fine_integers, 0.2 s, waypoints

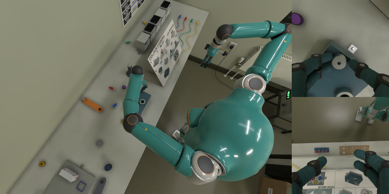R 300 -355 241, -1 0 -100, -25 97 1, 49, tips 0 -34 145, 12 33 147, -12 32 147. L 549 35 92, 0 0 -100, -68 -74 1, 30, tips 0 24 145, 12 -22 147, -12 -23 147. Base. Camera 250 337 969, 24 -31 -92, -77 -64 2
30014,-35507,24117,3959,-31075,-86,4923,0,-3366,14523,1152,3291,14680,-1151,3243,14662,54852,3460,9178,29228,-11397,-40,2986,0,2418,14533,1152,-2249,14659,-1151,-2308,14668,0,0,0

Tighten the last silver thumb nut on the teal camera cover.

30014,-35476,24090,3960,-31072,-86,4974,0,-3392,14527,1151,3333,14607,-1151,3273,14665,54895,3376,9179,31203,-3654,-132,3002,0,2429,14530,1151,-2260,14653,-1152,-2248,14661,-5,34,5
